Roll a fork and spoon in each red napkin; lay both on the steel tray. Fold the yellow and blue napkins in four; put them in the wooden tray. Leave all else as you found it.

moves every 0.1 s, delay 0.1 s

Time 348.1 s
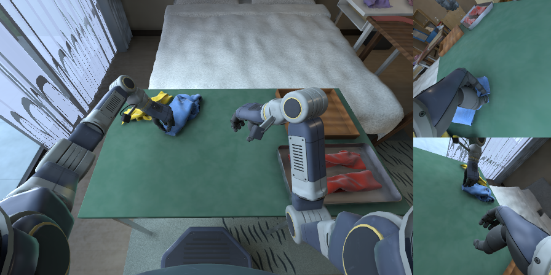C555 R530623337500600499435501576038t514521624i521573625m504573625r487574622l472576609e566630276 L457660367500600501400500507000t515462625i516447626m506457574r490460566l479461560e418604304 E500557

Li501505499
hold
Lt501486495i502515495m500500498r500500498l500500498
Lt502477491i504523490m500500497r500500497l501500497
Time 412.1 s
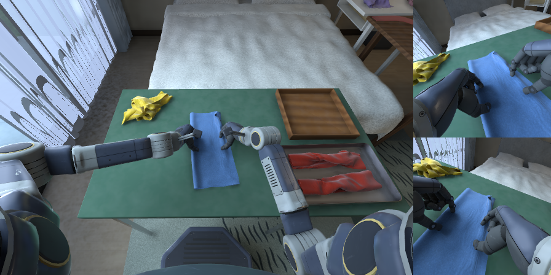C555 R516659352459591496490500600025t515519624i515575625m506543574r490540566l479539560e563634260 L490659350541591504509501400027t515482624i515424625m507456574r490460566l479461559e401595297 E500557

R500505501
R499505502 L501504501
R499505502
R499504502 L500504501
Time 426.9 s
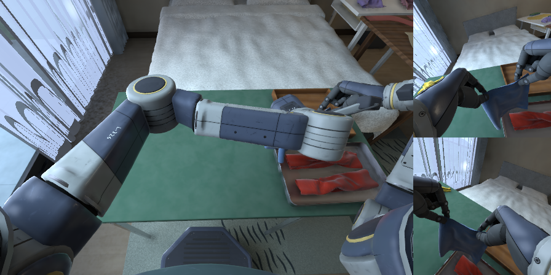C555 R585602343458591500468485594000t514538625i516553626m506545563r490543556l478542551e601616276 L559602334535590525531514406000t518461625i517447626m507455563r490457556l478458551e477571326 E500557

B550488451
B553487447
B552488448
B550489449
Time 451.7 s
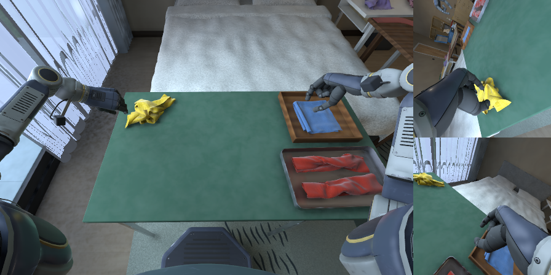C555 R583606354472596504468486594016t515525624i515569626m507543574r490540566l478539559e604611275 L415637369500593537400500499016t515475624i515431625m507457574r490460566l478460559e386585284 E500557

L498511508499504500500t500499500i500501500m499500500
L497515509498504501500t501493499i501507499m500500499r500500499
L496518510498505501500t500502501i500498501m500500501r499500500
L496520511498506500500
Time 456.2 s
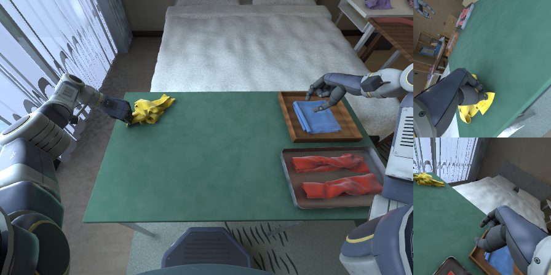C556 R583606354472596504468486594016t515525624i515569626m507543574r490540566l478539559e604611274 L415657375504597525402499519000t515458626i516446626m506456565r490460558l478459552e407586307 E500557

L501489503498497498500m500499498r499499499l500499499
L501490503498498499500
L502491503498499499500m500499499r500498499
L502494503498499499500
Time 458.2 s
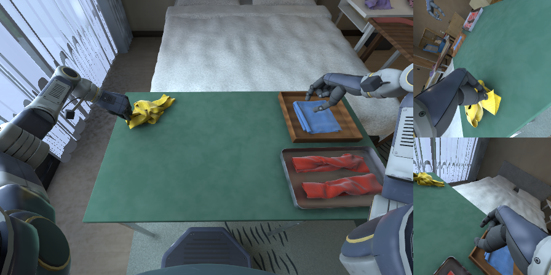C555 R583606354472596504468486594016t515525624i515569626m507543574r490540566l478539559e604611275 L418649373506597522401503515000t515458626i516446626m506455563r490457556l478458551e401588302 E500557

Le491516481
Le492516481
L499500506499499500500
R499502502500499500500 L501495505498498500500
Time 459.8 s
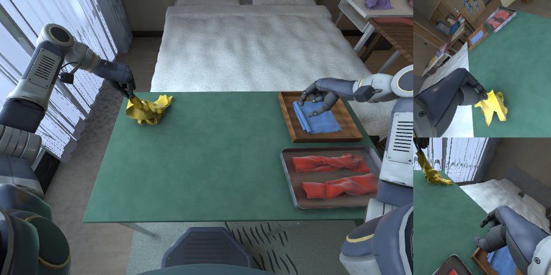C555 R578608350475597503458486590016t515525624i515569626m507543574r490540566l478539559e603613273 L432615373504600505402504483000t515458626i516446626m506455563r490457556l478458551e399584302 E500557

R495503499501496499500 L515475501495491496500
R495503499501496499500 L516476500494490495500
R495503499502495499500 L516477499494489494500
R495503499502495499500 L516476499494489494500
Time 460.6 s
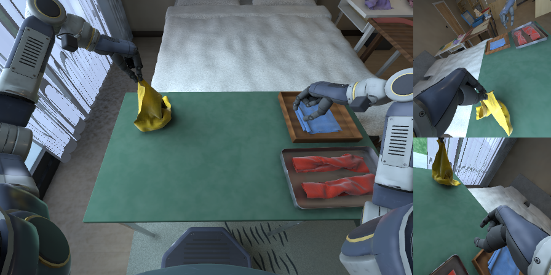C555 R574610348479598505445484582016t515525624i515569626m507543574r490540566l478539559e601615272 L447593370519598492414513451000t514458626i516446626m506455563r490457556l478458551e397580302 E500557

R495502499501495499500 L517477499494489494500
R495502498501496499500 L517476499494489494500
R495503498502496499500 L517476498494490494500
R495504499502495499500 L517477498494490494500
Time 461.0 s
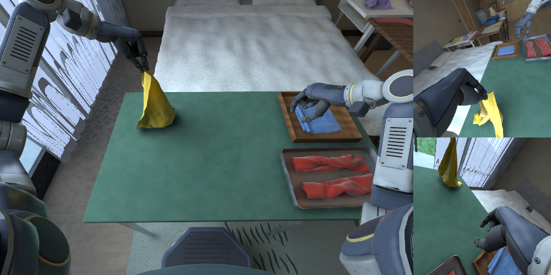C555 R572611346480598506439483578016t515525624i515569626m507543574r490540566l478539559e600616271 L456582368529595487424514437000t514458626i517446626m506455563r490457556l478458551e397577302 E500557

R495503499501495499500 L517477498495489494500e488495489
R494503499501495500500 L517478497496488494500e487495488
R494504498502495500500 L516479496497488493500e487497487
R494505498502495500500 L516479496498488492500e487497487
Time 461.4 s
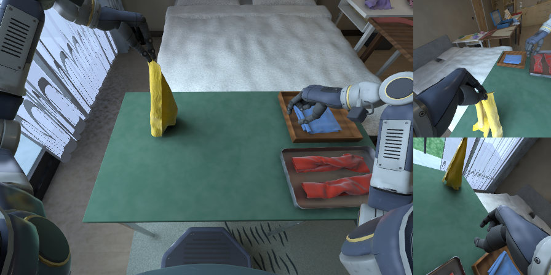C555 R569612345481598507434482572016t515525624i515569626m507543574r490540566l478539559e599617271 L464572365539591488437517424000t514458626i517447626m506455563r490457556l478458551e395575302 E500557

R494505498502496500500 L516479495498488492500
R493504499502496500500 L517479495498488492500
R494504499503495500500 L517479496498488492500
R494505499503495500500 L517480495498488492500
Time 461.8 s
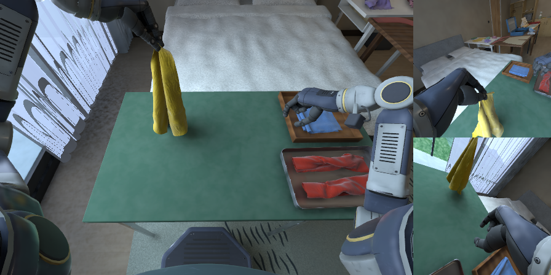C555 R567613343481598510429479567016t515525624i515569626m507543574r490540566l478539559e598618270 L472562362551586494455521413000t513458625i517447626m506455563r490457556l478458551e394574301 E500557

R494505498502495500500 L517480495498488492500
R493504498502495500500 L517480495498488492500
R493504499502496500500 L517479495498488492500
R494505499502496500500 L517479495497488492500e491478494
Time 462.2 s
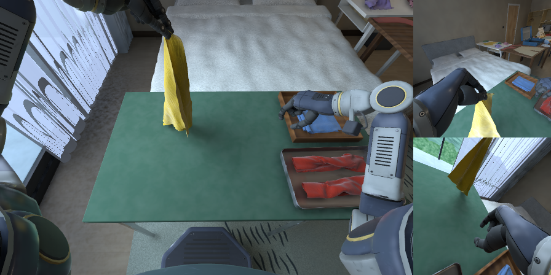C555 R563614342480597512424477561016t515525624i515569626m507543574r490540566l478539559e596620269 L480553360561579502474523406000t513458625i517447626m506455563r490457556l478458551e393570301 E500557

R495505499502496500500 L516481495498489493500
R495504499502496500500 L514484496498491494500
R496503500501497500500 L511487497498493495500
R497503500501497500500 L508490499499494496500
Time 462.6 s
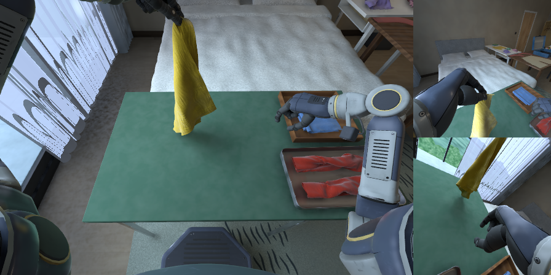C555 R561615341480597513421476556016t515525624i515569626m507543574r490540566l478539559e594621268 L486545357567574509489521403000t513458625i517447626m506455563r490457556l478458551e393563302 E500557

L505494500
L502498501500499499500
hold
hold
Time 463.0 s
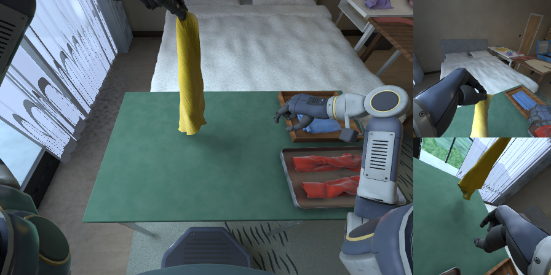C555 R561616340480597514420476555016t515525624i515569626m507543574r490540566l478539559e594621268 L487543357568572511493522403000t513458625i517447626m506455563r490457556l478458551e394562302 E500557

hold
hold
R500501503 L499500503
R501502504 L499499503
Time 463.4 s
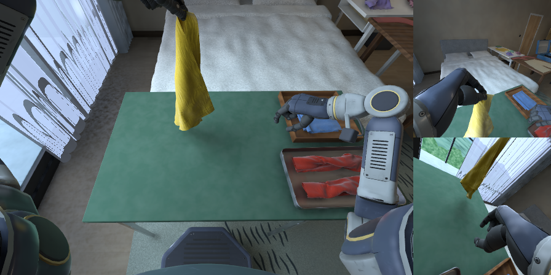C555 R561616340480597514420476555016t515525624i515569626m507543574r490540566l478539559e594621268 L487543357568572511493522403000t513458625i517447626m506455563r490457556l478458551e394562302 E500557

R501502505
hold
hold
hold
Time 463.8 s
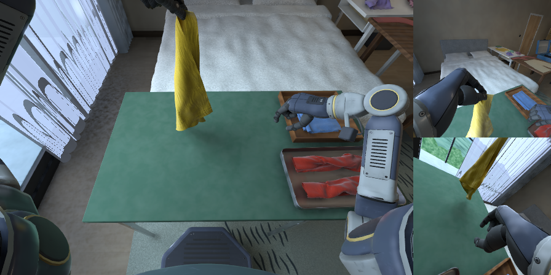C555 R561616341480597514420476555016t515525624i515569626m507543574r490540566l478539559e594621268 L487543357568572511493522403000t513458625i517447626m506455563r490457556l478458551e394562302 E500557

hold
Ri500501500
Rt500494501i501508501m499501507
Rt500481502i501519502m498508528
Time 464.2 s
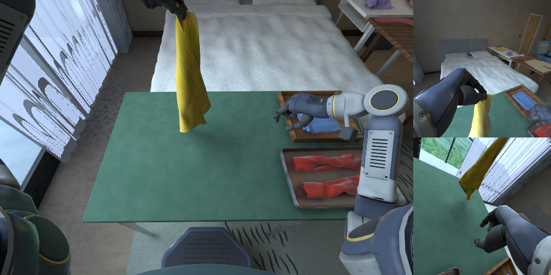C555 R561616341480597514420476555018t515524625i515571626m506543576r490540566l478539559e594621268 L487543357568572511493522403000t513458625i517447626m506455563r490457556l478458551e394562302 E500557

Rt500470500i504527500m497535546
Rt500470497i505528497m499556541
Ri506518497m500547522
R501501502i505509498m503528503
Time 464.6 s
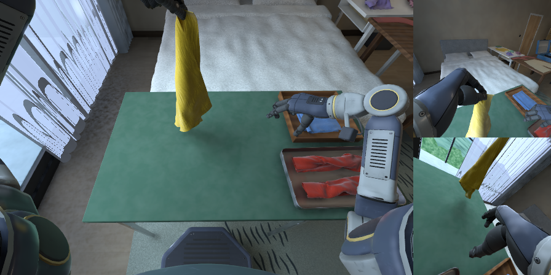C555 R561616341480597514420476555092t515491624i521604625m504593626r490540566l478539559e594621268 L487543357568572511493522403000t513458625i517447626m506455563r490457556l478458551e394562302 E500557

Rm502513499
hold
hold
hold
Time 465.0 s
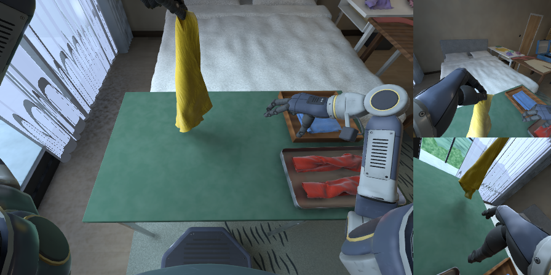C555 R561616341480597514420476555096t515488623i524606624m506606625r490540566l478539559e595621268 L487543357568572511493522403000t513458625i517447626m506455563r490457556l478458551e394562302 E500557

hold
hold
hold
hold
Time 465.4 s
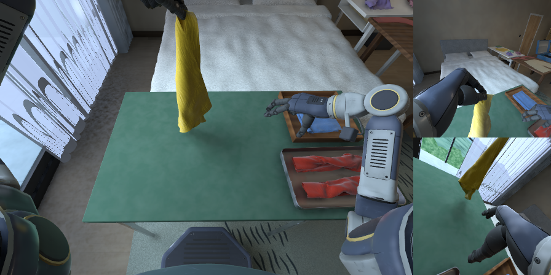C555 R561616341480597514420476555096t515488623i524606624m506606625r490540566l478539559e595621268 L487543357568572511493522403000t513458625i517447626m506455563r490457556l478458551e394562302 E500557

hold
hold
hold
hold
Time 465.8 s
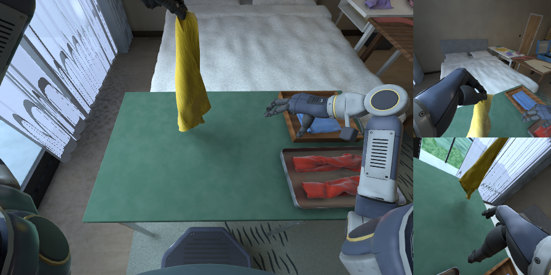C555 R561616341480597514420476555096t515488623i524606624m506606625r490540566l478539559e595621268 L487543357568572511493522403000t513458625i517447626m506455563r490457556l478458551e394562302 E500557

hold
hold
hold
hold
hold
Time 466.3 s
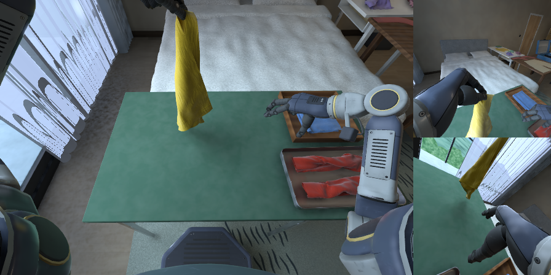C555 R561616341480597514420476555096t515488623i524606624m506606625r490540566l478539559e595621268 L487543357568572511493522403000t513458625i517447626m506455563r490457556l478458551e394562302 E500557

hold
hold
hold
hold
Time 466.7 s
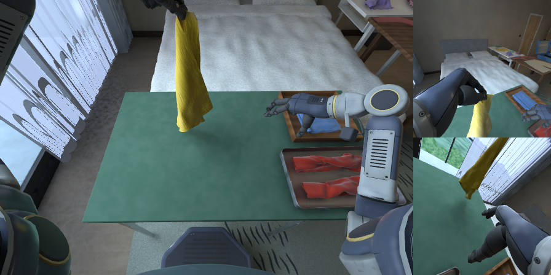C555 R561616341480597514420476555096t515488623i524606624m506606625r490540566l478539559e595621268 L487543357568572511493522403000t513458625i517447626m506455563r490457556l478458551e394562302 E500557

hold
hold
hold
hold
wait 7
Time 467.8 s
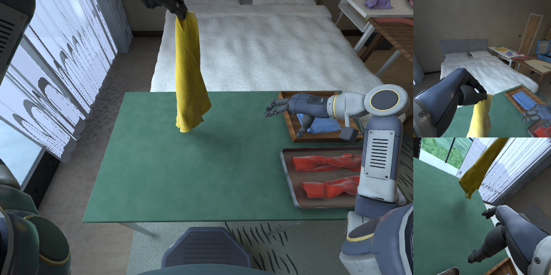C555 R561616341480597514420476555096t515488623i524606624m506606625r490540566l478539559e595621268 L487543357568572511493522403000t513458625i517447626m506455563r490457556l478458551e394562302 E500557

hold
hold
hold
hold
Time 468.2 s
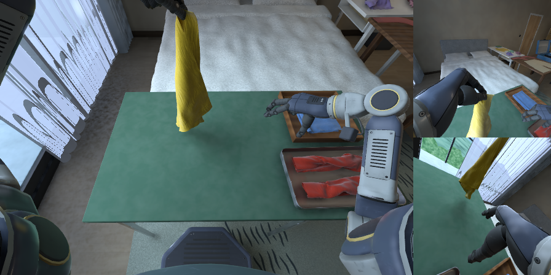C555 R561616341480597514420476555096t515488623i524606624m506606625r490540566l478539559e595621268 L487543357568572511493522403000t513458625i517447626m506455563r490457556l478458551e394562302 E500557

hold
hold
hold
hold
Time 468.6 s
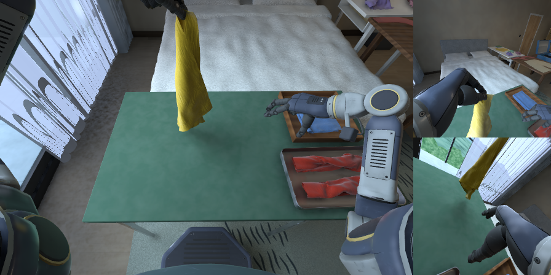C555 R561616341480597514420476555096t515488623i524606624m506606625r490540566l478539559e595621268 L487543357568572511493522403000t513458625i517447626m506455563r490457556l478458551e394562302 E500557

hold
hold
hold
hold
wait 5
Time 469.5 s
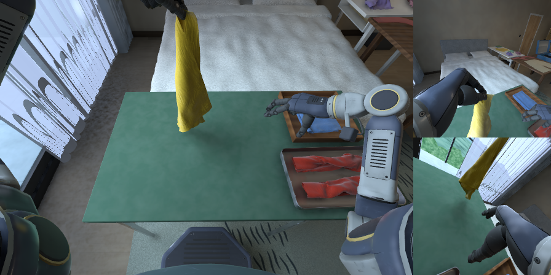C555 R561616341480597514420476555096t515488623i524606624m506606625r490540566l478539559e595621268 L487543357568572511493522403000t513458625i517447626m506455563r490457556l478458551e394562302 E500557

hold
hold
hold
hold
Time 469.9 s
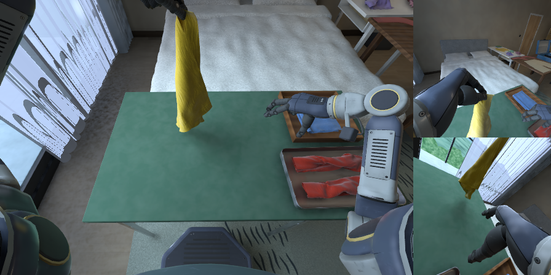C555 R561616341480597514420476555096t515488623i524606624m506606625r490540566l478539559e595621268 L487543357568572511493522403000t513458625i517447626m506455563r490457556l478458551e394562302 E500557

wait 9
R499501501501498500500t500511501i500495501m500494500 L500500503500501500500
R498501500503497500500t500518501i500488501m500487500 L501500503500503500500
R497500499505495499500t500516501i500487501m500487500 L503500503501505499500
R496500498506493499500t500514500i500488500m500487500 L503500503502507499500
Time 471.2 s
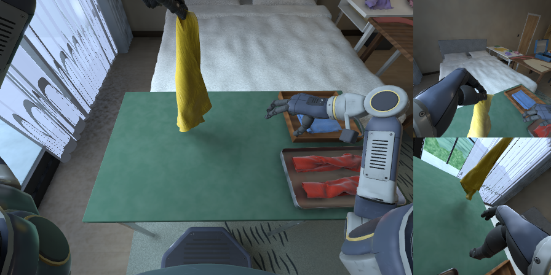C555 R560615341480596517417474550076t515504624i524595625m506594625r490540566l478539559e594622267 L488543357568572509489523403000t513458625i517447626m506455563r490457556l478458551e394563303 E500557

R495500497507492500500t500513500i500488500m500488500 L503501503502508500500
R495499497508491500500t500512500i500489500m500488500e493505484 L504501503502509500500
R495499497509490499500t500510500i500489500m500488500 L505500503503510500500
R495500497509490499500t500502500i500489500m500489500 L505500503503510500500
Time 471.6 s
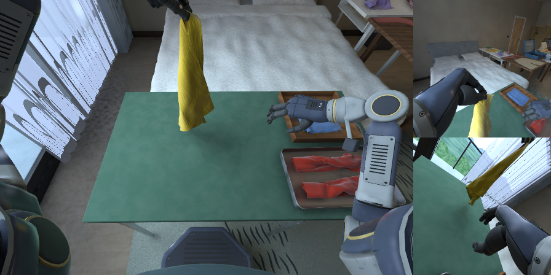C555 R558615339478594526411470535047t515518624i524580626m506579625r490540566l478539559e592623265 L490544357569572502476526407000t513458625i517447626m506455563r490457556l478458551e397567305 E500557

R495500496508490499500t500501500i500495500m500495500 L505501503503510500500
R495499496508490499500t500502500i500495500m500497500 L505501503502510500500
R494499497509491500500 L504501503502509500500
R495499497509491500500m500498500 L504501503503509500500
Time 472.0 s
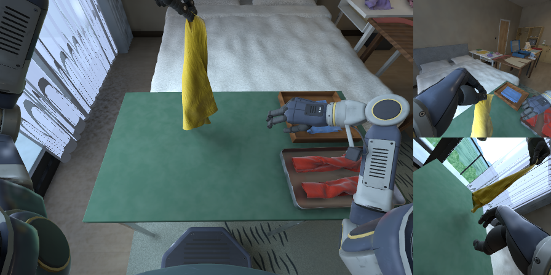C555 R556614337475590535407467518037t515520624i524573626m506573625r490540566l478539559e590624263 L492544357568573495462529412000t512457625i517447626m506455563r490457556l478458551e400570307 E500557

R495499496508490499500t501510499i500494499m500494499r500500498l501500498 L505501503503510500500
R495500497508490499500t500503500i500498500m500499500r500500499l501500500 L505500504503510500500
R495500497509490499500t500499500i500501500m500501500r500500501 L505500504502510500500e499497500
R496500497509490499500r500500501l500500501 L504501504502509500500
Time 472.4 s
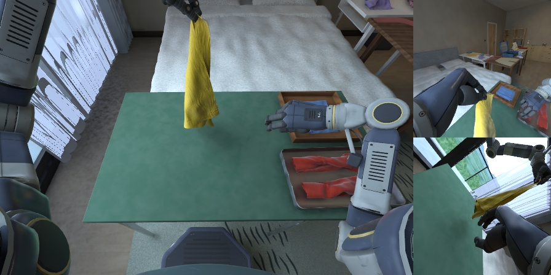C555 R553613335471585543405468499031t515525624i524570625m506571625r490540565l479539559e589625263 L494544357567573488450533420000t512457625i517448626m506455563r490457556l478458551e404571310 E500557

R495499497508490500500 L505501503503509500500
R495499497508490500500i500501500 L505501503503510500500
R495500497509491499500 L505501503502510500500
R495500497509491499500 L504500504502509500500
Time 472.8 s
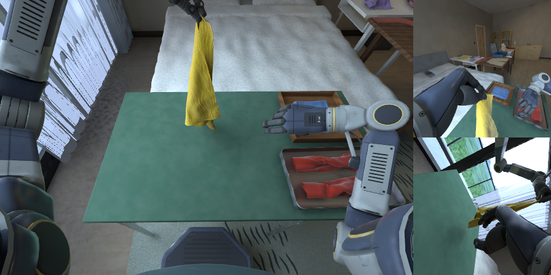C555 R551612333465580549406470481035t515522624i524572625m506572625r490540566l479539559e588626262 L497545357564574481439536430000t512457625i517448626m506455563r490457556l478458551e408572313 E500557

R495500497508490499500 L505500504503509500500
R495499497508490499500 L505501504503510500500
R495500497508490500500 L505501504503510500500
R495500497509490500500 L505500504503510500500
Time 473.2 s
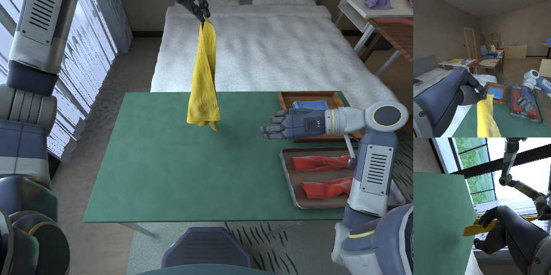C555 R548611330458573554410475464035t515522624i524572625m506572625r490540566l479539559e587626262 L499545357561575476429538441000t512457625i517448626m506455563r490457556l478458551e413572316 E500557

R495500497509490499500e496503490 L505501504502509501500
R495499497508490499500e501501488 L505501503502509501500
R495499497508490499500e504499487 L505500504503510500500
R495500498509490499500e505499486 L505500504503510500500
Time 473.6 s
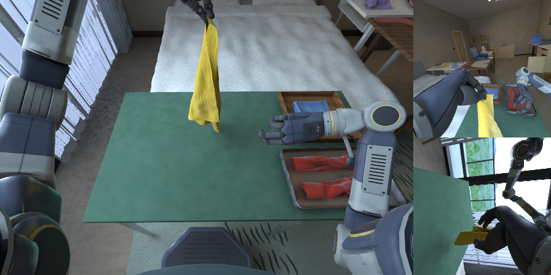C555 R546611328451566556416482448035t515522624i524572625m506572625r490540566l479539559e590625261 L501545357556577470421540453000t511457625i517448626m506455563r490457556l478458551e418570319 E500557

R495500498509491500500e505499486 L505501504502509500500
R495499497508491500500e502500488 L505501504502509500500
R495499497508490499500e502500489 L505500505503510500500
R495500498509490499500e504498489 L505500505503510500500
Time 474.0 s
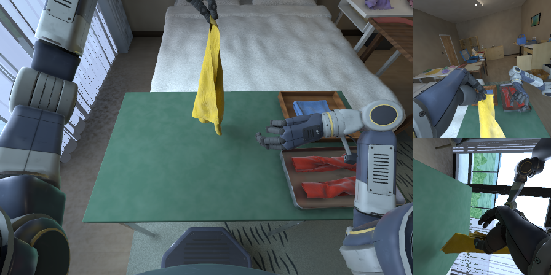C555 R543610326444559557424491435035t515522624i524572625m506572625r490540566l479539559e594623260 L503546357552578465415541467000t511456625i517448626m506455563r490457556l478458551e424567322 E500557

R496500498508491500500e503499488 L505501505502508500500
R497500499506493500500e503499488 L504501505502507500500
R497500499505494499500 L503501505502506501500
R497501500503496499500e502499488 L502500505501504501500
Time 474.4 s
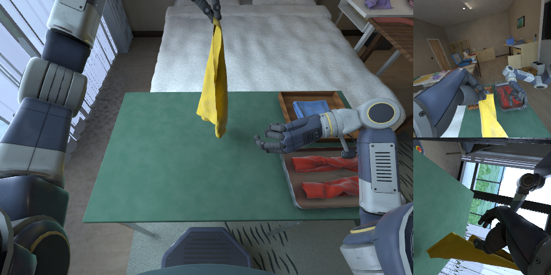C555 R542609325438554557432499427035t515522624i524572625m506572625r490540566l479539559e597621260 L505546357547580462412542478000t511456625i517448626m506455563r490457556l478458551e429564324 E500557

R498501501501498500500
hold
hold
hold
